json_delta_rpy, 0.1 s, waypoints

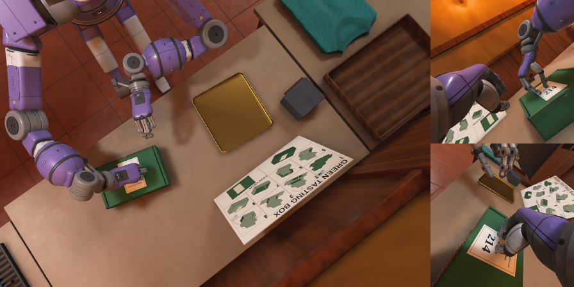R 586 -192 91, 0 0 -100, 20 98 0, 18, tips 15 30 124, 23 63 126, 6 63 125, -10 40 66. L 504 -66 172, 68 -16 -72, -67 26 -70, 21, tips 15 -29 124, 24 -64 125, 6 -65 125, -10 -40 66. Base. Camera 789 25 1179, -13 8 -99, 52 85 0

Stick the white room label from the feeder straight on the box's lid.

{"right": {"position": {"x": -3.1, "y": -0.1, "z": 4.0}, "rotation": {"roll": 0.1, "pitch": 0.4, "yaw": -0.8}, "thumb": {"thumb_x": 0.4, "thumb_y": 1.3, "thumb_z": -0.4}, "index": {"index_x": 0.2, "index_y": 0.1, "index_z": -0.2}, "middle": {"middle_x": 0.0, "middle_y": 0.8, "middle_z": 0.4}, "ring": {"ring_x": 0.0, "ring_y": 0.0, "ring_z": 0.1}}, "left": {"position": {"x": 0.8, "y": 0.1, "z": -1.0}, "rotation": {"roll": 0.1, "pitch": 0.1, "yaw": 0.1}, "thumb": {"thumb_x": -0.1, "thumb_y": 0.0, "thumb_z": 0.0}, "index": {"index_x": 0.0, "index_y": 0.4, "index_z": -0.8}, "ring": {"ring_x": 0.0, "ring_y": -0.1, "ring_z": -0.4}}, "base": {"forward": -0.1, "left": 0.7, "turn_left": 0.0}}
